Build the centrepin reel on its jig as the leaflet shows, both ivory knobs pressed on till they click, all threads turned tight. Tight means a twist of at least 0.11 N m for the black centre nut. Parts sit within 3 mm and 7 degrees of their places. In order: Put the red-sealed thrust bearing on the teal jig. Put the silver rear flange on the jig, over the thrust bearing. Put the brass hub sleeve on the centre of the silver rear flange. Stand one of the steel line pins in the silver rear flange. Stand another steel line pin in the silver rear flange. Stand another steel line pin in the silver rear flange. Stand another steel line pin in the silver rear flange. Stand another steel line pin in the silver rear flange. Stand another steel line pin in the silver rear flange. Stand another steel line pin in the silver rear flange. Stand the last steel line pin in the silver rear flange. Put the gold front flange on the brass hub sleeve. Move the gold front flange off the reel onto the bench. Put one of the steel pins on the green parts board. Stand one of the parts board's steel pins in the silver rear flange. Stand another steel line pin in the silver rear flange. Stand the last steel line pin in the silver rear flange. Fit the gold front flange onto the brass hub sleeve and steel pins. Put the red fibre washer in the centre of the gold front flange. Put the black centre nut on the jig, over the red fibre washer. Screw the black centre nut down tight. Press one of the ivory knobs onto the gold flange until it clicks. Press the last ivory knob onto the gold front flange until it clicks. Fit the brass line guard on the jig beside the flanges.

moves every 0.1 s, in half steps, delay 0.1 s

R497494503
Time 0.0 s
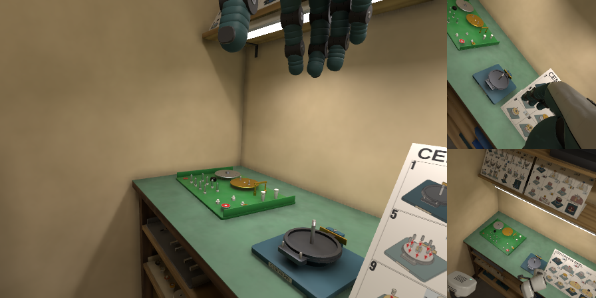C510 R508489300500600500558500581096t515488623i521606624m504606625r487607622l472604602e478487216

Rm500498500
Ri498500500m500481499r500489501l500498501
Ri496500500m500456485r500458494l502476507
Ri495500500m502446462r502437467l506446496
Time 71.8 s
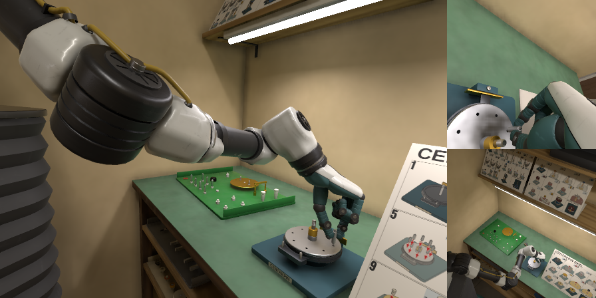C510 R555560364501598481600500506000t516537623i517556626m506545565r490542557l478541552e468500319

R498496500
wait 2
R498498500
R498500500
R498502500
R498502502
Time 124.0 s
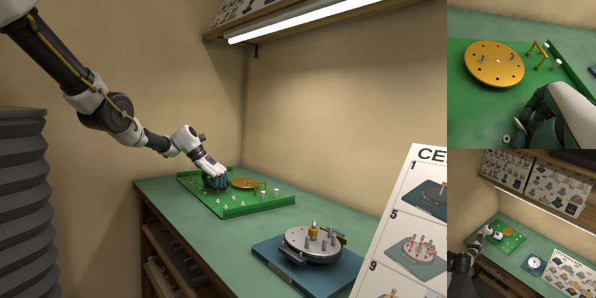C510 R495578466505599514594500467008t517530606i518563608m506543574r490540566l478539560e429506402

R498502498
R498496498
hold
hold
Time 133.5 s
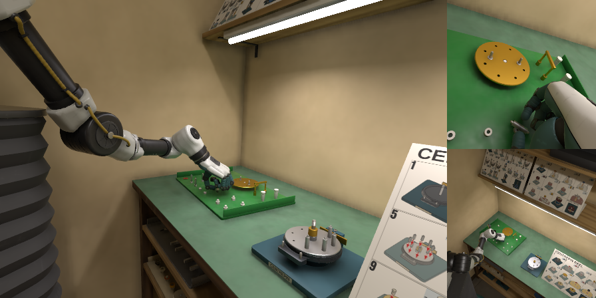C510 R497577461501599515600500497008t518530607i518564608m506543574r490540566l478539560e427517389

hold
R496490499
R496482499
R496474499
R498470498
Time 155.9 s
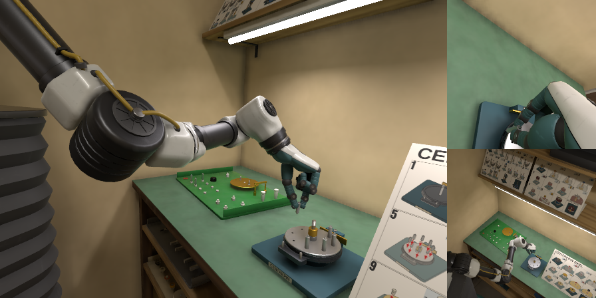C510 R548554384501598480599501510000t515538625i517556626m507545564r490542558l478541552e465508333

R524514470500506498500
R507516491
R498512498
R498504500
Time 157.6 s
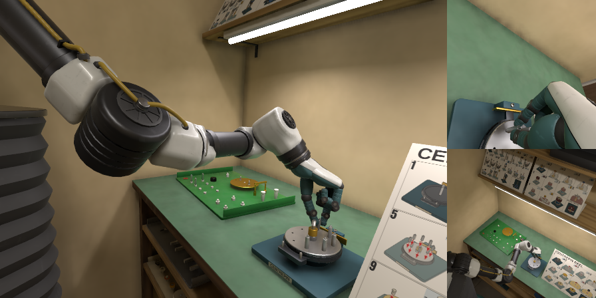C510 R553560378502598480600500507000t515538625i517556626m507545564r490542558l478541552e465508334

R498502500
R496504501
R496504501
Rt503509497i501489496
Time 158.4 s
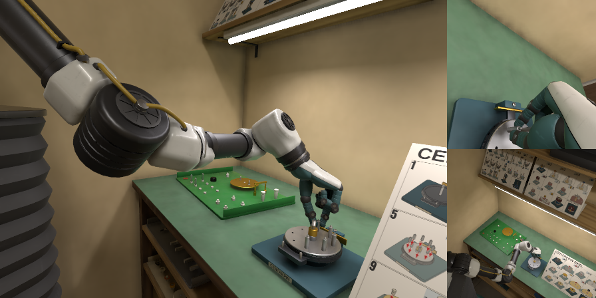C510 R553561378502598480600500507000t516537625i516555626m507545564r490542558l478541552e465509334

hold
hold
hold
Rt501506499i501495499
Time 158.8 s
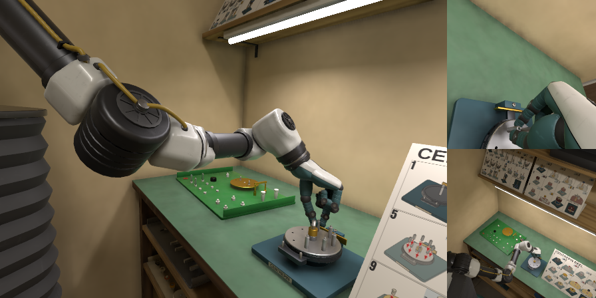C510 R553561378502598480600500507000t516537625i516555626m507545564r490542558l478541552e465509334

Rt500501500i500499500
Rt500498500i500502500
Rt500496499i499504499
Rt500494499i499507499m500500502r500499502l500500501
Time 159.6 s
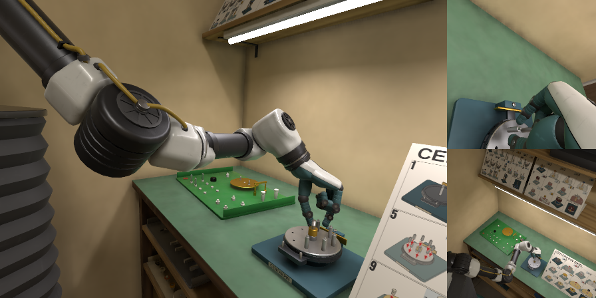C510 R553561378502598480600500507007t516531624i515562625m507543568r490541562l478540555e465509334

Ri500499500m499500502
Rm499500502r500500502
Rm500500502r500500502l500500502
Rm500500502
Rm500500502
R498484498m500500502l501500501
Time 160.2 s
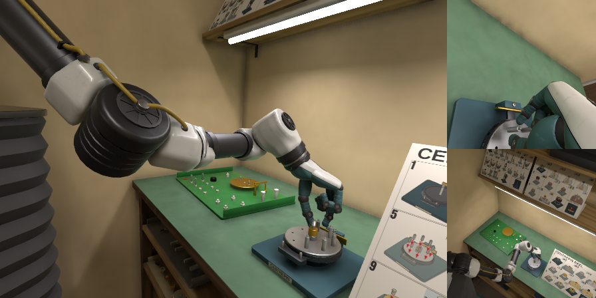C510 R553561378502598480600500507006t515531624i515562625m506543572r490541566l478540559e465509334

R496470501i500501500l501499501
R483456519502494500500
R464454542502488502500
R443464567502480502500m500500501
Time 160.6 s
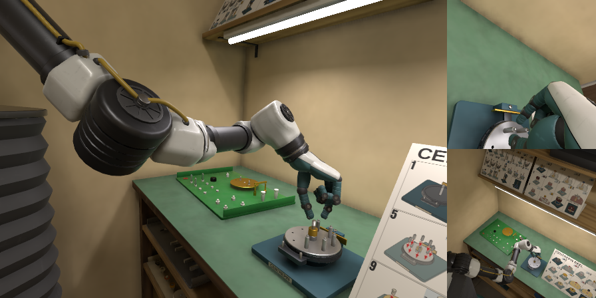C510 R550554382502598481599500510007t515531624i515563625m506543574r490541566l479539560e466507331

R430482585500474502500
R421496596502470502500
R420502599502470502500
R419506597502470500500
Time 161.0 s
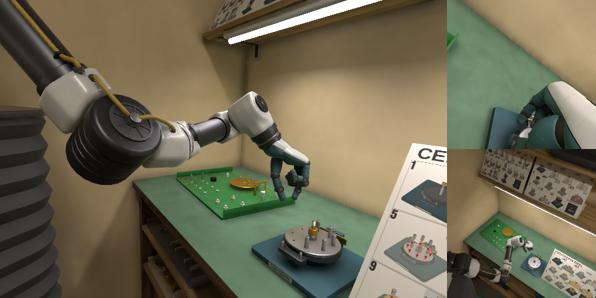C510 R536553399505598483596500528007t515531624i515563625m506543574r490541566l479539560e459514338

R419506597502470500500
R419504597502470500500
R419502597500470500500
R421504596500470500500
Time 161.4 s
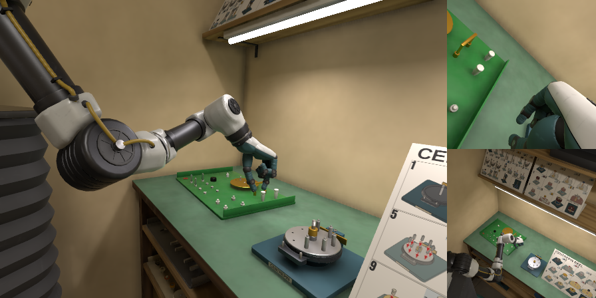C510 R521554418508598484588500547007t515531624i515563625m506543574r490541566l479539560e447522351

R421504596500468500500
R419506595500470500500
R419504597502470500500
R419504597502470500500
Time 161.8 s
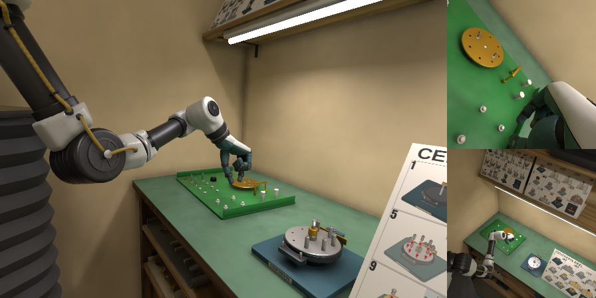C510 R506556437511598486577500564007t515531624i515563625m506543574r490541566l479539560e435525365

R419504597500468500500
R419504595500470498500
R419504595500470498500
R421504593500470498500
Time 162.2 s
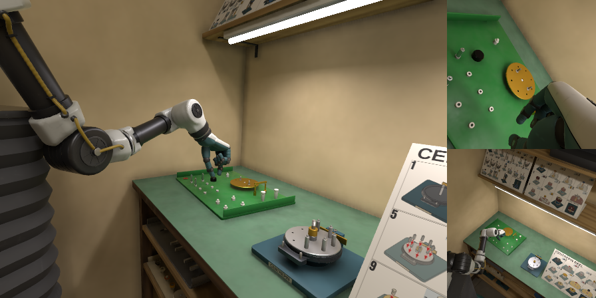C510 R491557456515598489562500578007t515531624i515563625m506543574r490541566l479539560e423524378

R423504594500470498500
R431510583500474500500
R441514567500478500500
R461518540500486500500
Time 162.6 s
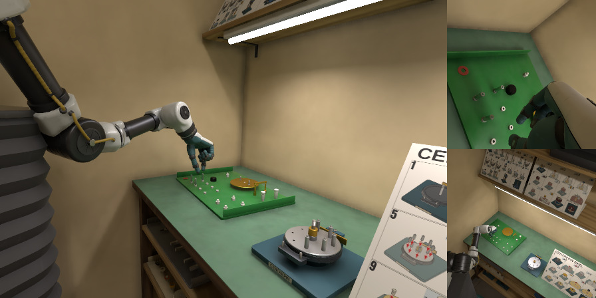C510 R477559472517598491547500588007t515531624i515563625m506543575r490541566l479539560e416519389

R481520519
R494516503
R498510500
hold
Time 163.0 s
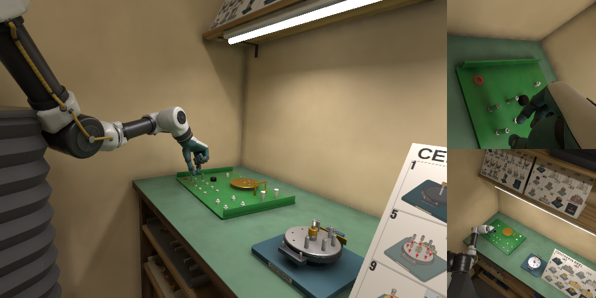C510 R475563475517598491545500590007t515531624i515563625m506543575r490541566l479539560e415519390

hold
hold
R498502498
R496510499
R495520497
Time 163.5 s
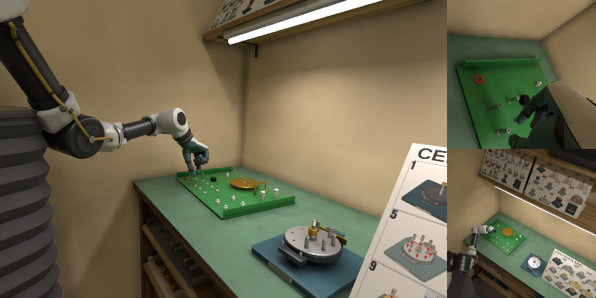C510 R475564475517598491545500590007t515531624i515563625m506543574r490541566l479539560e415519390

R496524499
R498522498
R498516500
hold
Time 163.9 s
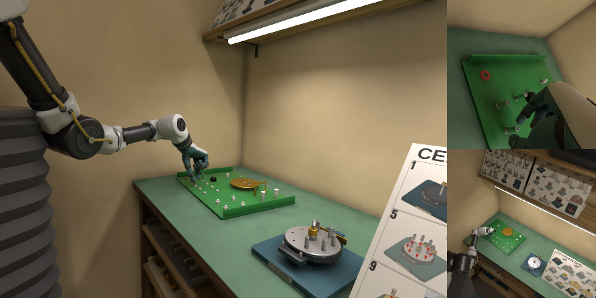C510 R475569475517598491545500589007t515531624i515563625m506543574r490541566l479539560e416519389

R498500498
R498496498
Rt500505500i500496500
hold
Rt500505500i500496500
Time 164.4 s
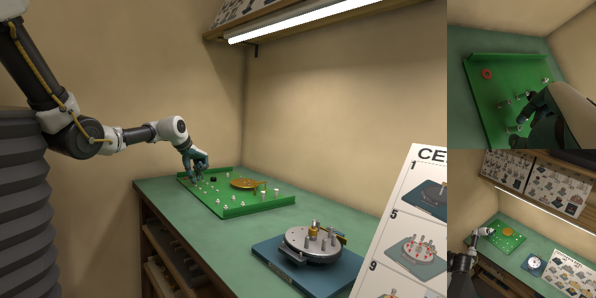C510 R475570475517598491545500589003t515534624i515561625m506543574r490541566l479539560e416519389

Rt500505500i500496500
Rt500504500i501496500
Rt500501500i500498500
Rt501504498i501496498m500500499r500500499l500500499
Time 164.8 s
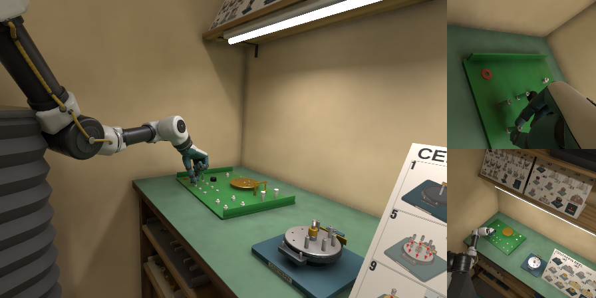C510 R475569475517598491545500589000t515538625i516558626m506543575r490541566l479539560e416519389

Rt501507497i501493497m500500497r500500497l500500497
Ri501494498l501500497
Rt500507498i501494498m500500497r500500497
Rm500500497r500500497l501501498
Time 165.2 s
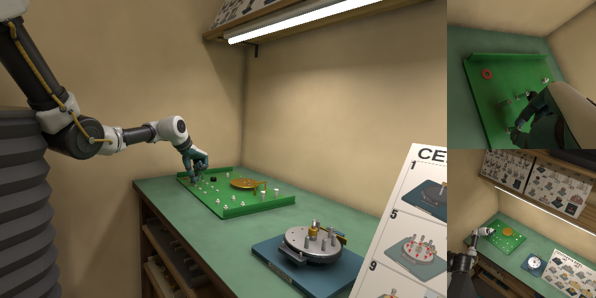C510 R475570475517598491545500589000t515538624i516557625m507543572r490541563l479539557e416519389

Ri501493498m500500497l500500498
Rm500500497r500500497l500500498
R498494498
R498484498m500500497r500501498l500501498
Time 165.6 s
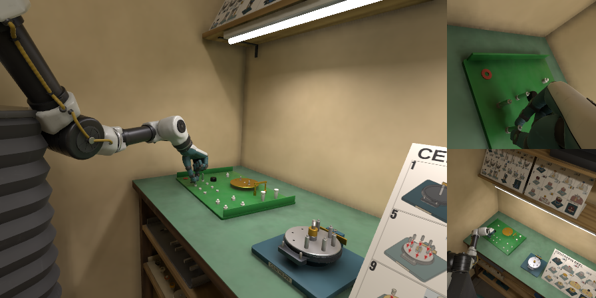C510 R475569475517598491545500589000t515538624i516557625m507544568r490540560l479539554e416519389

R499472494
R513464476500510500500
R527462450502522500500m500501498r499501498l500501499
R544468425502532502500
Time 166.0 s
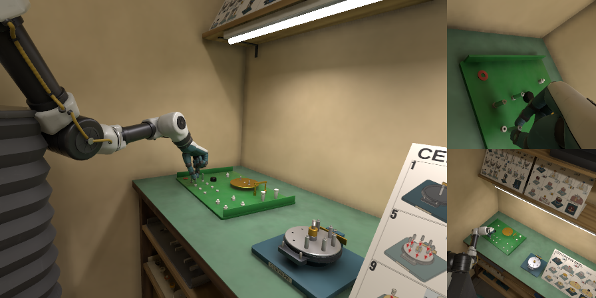C510 R477565472517598491548500588000t515538624i516557625m507544566r490541559l479540553e416521387

R549476410503538504500
R555484405503540504500
R555486405502540502500
R554488403502540502500
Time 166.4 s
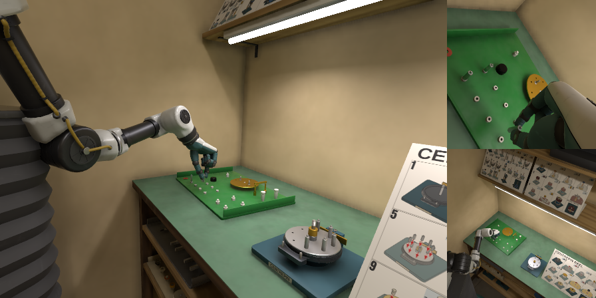C510 R487561455513599490568499573000t515538624i516557625m507545564r490542557l478541552e420526376

R553486405502540502500
R552488403500542502500
R553488405500542502500
R555488405500542500500
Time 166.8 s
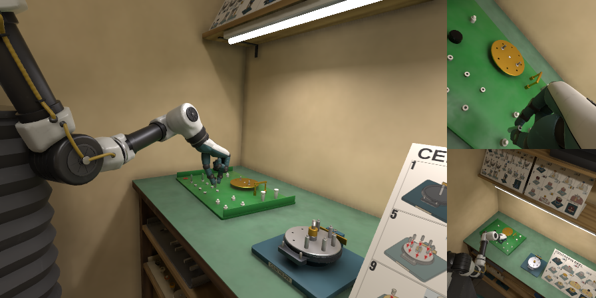C510 R497559436508599488586499552000t515538624i516557625m507545564r490542557l478541552e428528364

R555486405498540500500
R554488403498540500500
R553488405498540502500
R553488405498540502500
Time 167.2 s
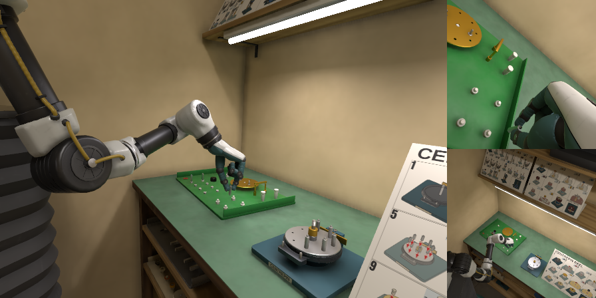C510 R508558417504599487596500526000t515538624i516557625m507545564r490542557l478541552e438526352

R553486407498540500500
R555488405496542501500
R555488405496542501500
R555488405496540501500
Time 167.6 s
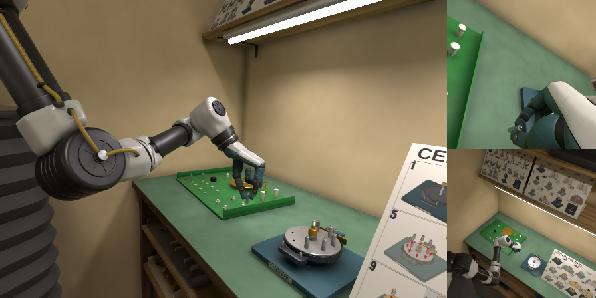C510 R519556399499599485600501499000t515538624i516557625m507545564r490542557l478541552e449521340

R553488405494540501500
R553488405494540501500
R553490409494540499500
R547496418496536499500
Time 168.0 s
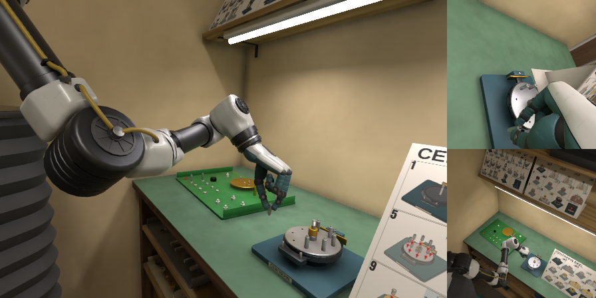C510 R530554380494598483596501472000t515538624i516557625m507545564r490542557l478541552e459513330

R538502432496530499500
R522510456496518501500
R510516482
R500514498
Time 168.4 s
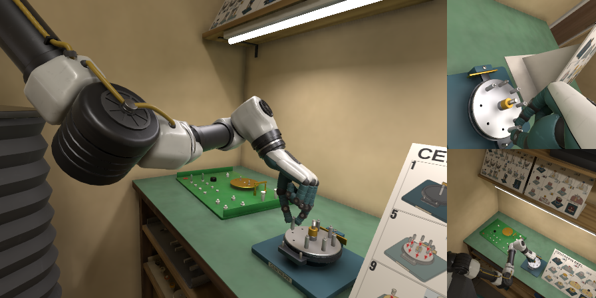C510 R536556368491598482590500456000t515538624i516557625m507545564r490542557l478541552e463509328

R498508500500500498500
R498502500
hold
hold
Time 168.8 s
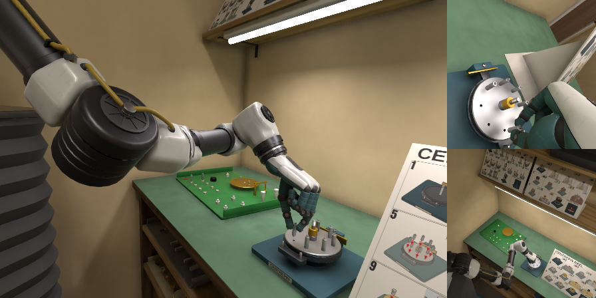C510 R537558368491598482589500455000t515538624i516557625m507545564r490542557l478541552e462510328

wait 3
R496498503
hold
R498496502
hold
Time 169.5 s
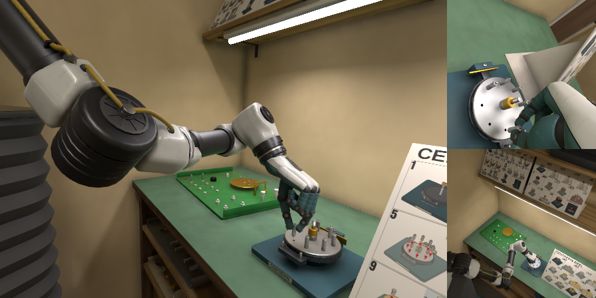C510 R536558368492598482590500455000t515538624i516557625m507545564r490542557l478541552e462510328

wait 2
R498498500
R500500500
R500502500
R500502500
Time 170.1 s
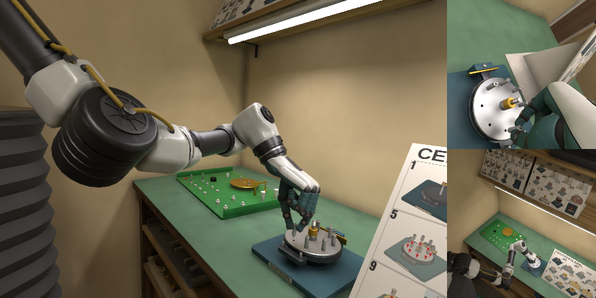C510 R537558368492598482590500455000t515538624i516557625m507545564r490542557l478541552e462510329

R498504500
R498506500
R498506500
R498508502
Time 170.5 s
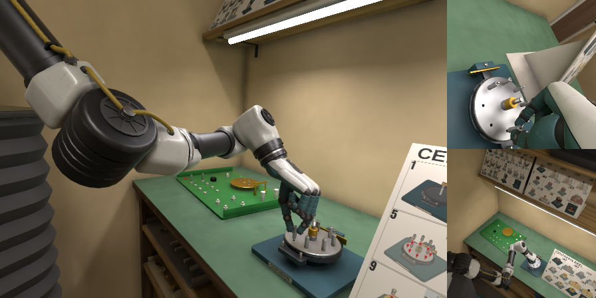C510 R537560368491598482590500455000t515538624i516557625m507545564r490542557l478541552e461511329

R498506502
hold
Rt502506498
hold
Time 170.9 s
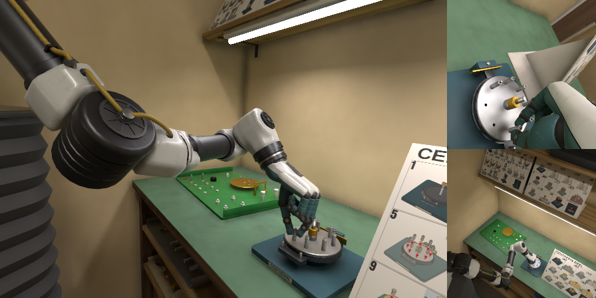C510 R537561368492598482590500456000t515538624i516557625m507545564r490542557l478541552e461511330

hold
Rt500503499i500497499
Rt499500500i500501500
Rt500498500i500502500
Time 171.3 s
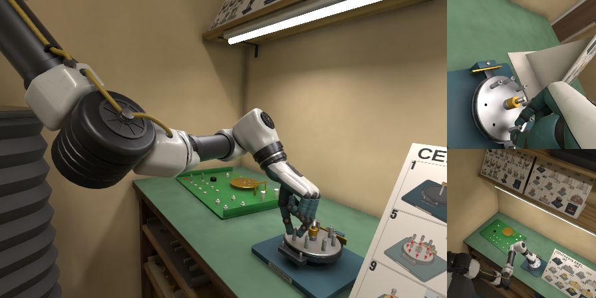C510 R537561368492598482590500456000t515538624i516557625m507545564r490542557l478541552e461511330

Rt500496500i499504500
hold
Rt500497500i500502500m500500502r500500501l500500501
Rt500498500m500498504r500500502
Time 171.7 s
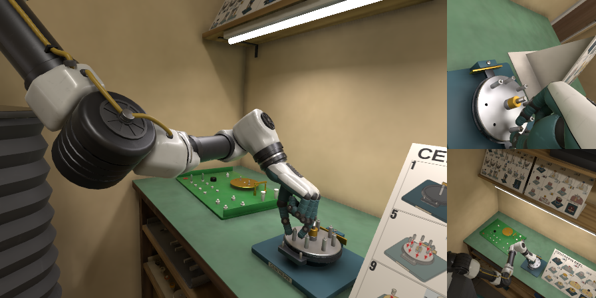C510 R537561368491598482590500455004t515534624i515561625m507545564r490542557l478541552e461511330

Rt500498500m500498504r500498506l501498505
Rm500500502l501498505
Rm500500502r500500504l500500503
Ri499501500m500500502r500500502l500500502
